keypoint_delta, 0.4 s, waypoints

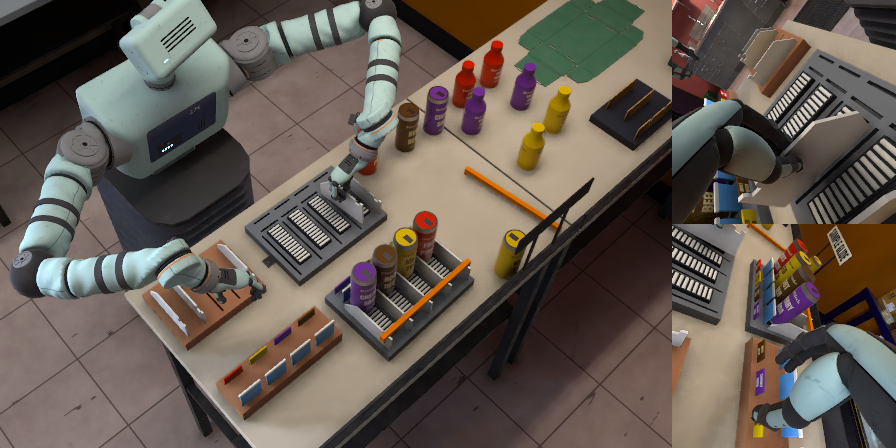R -192 1329 738, 0 100 0, 98 0 19, 46, tips 13 10 104, 20 68 105, 5 69 105. L 17 1411 1054, 4 100 -4, 74 0 67, 0, tips 13 -34 104, 18 -46 105, 4 -46 104. Base. Camera 1511, 0 82 57, 100 0 0

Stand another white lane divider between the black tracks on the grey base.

R500500500496500499505500501t500500500i500500500m500501500 L502509498497501504495501506t500485494i499508497m501506496 B500500500
